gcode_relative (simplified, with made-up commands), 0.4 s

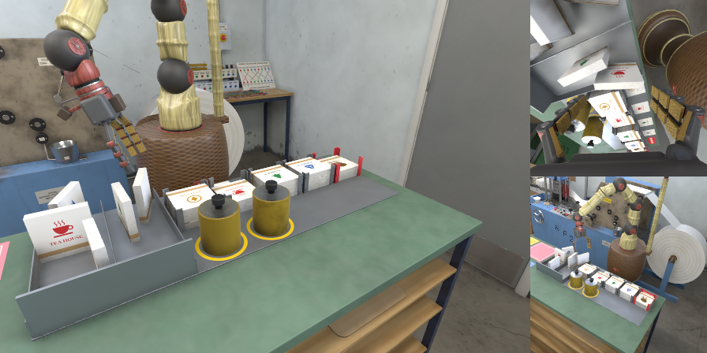R 409 -239 163, 10 31 -95, -95 31 0, 124. Base. Camera 1180 -327 456, -76 48 -43, 53 85 1

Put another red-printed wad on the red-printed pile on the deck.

G91 G1 X-1.1 Y-0.2 Z-19.5 A0.4 B0.2 C-0.5 S132.0
